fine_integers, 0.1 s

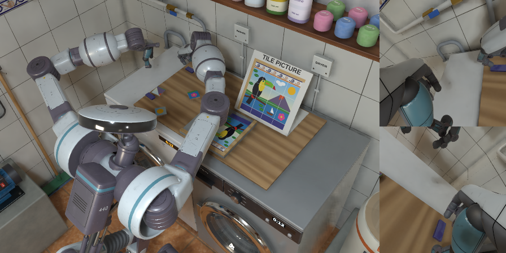R 868 380 68, 16 -1 -99, 5 100 0, 43, tips 22 15 149, 21 101 149, 9 55 92. L 703 502 143, 1 2 -100, -76 -64 -2, 37, tips 23 -18 142, 23 -98 144, 9 -54 93. Base. Camera -248 -791 1314, 46 51 -73, 68 -73 -8
86751,38008,6781,744,29792,-55,4293,2154,1451,14887,2139,10108,14943,868,5460,9249,70270,50161,14251,-28316,13170,-45,3728,2259,-1824,14226,2274,-9773,14388,857,-5411,9299,0,0,0

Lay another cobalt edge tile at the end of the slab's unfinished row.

87614,39754,5982,798,29426,133,4309,2150,1440,14884,2142,10135,14978,870,5461,9260,70246,50121,14262,-28317,13176,-56,3708,2251,-1816,14224,2276,-9789,14391,858,-5413,9310,-7,-4,1
